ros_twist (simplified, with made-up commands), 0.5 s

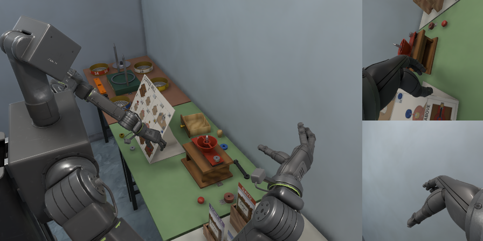R 523 -287 620, 26 96 -6, 89 -21 41, 81, tips 13 -10 103, 18 89 104, 3 90 105, -11 90 102, -24 88 86. L 425 379 135, 18 24 -95, -81 59 0, 41, tips 13 -13 105, 20 -66 105, 5 -66 105, -8 -34 55, -18 -32 50. Base. Camera 111 -697 1058, 31 76 -57, 91 -41 -5

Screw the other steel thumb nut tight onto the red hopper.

right_twist: {linear: {x: 0.000, y: 0.001, z: 0.000}, angular: {x: 0.00, y: 0.00, z: 0.00}}
right_gripper: {position: 0.081}
right_thumb: {thumb_x: 0.000, thumb_y: 0.000, thumb_z: 0.000}
right_index: {index_x: 0.000, index_y: 0.000, index_z: 0.000}
right_middle: {middle_x: 0.000, middle_y: 0.000, middle_z: 0.000}
right_ring: {ring_x: 0.000, ring_y: 0.000, ring_z: 0.000}
right_little: {little_x: 0.000, little_y: 0.000, little_z: 0.000}
left_twist: {linear: {x: -0.083, y: 0.198, z: -0.094}, angular: {x: -0.01, y: 0.00, z: 0.52}}
left_gripper: {position: 0.041}
left_thumb: {thumb_x: 0.000, thumb_y: 0.000, thumb_z: 0.000}
left_index: {index_x: 0.000, index_y: 0.000, index_z: 0.000}
left_middle: {middle_x: 0.000, middle_y: 0.000, middle_z: 0.000}
left_ring: {ring_x: 0.000, ring_y: 0.000, ring_z: 0.000}
left_little: {little_x: 0.000, little_y: 0.000, little_z: 0.000}
cmd_vel: {linear: {x: 0.000, y: 0.000}, angular: {z: 0.000}}
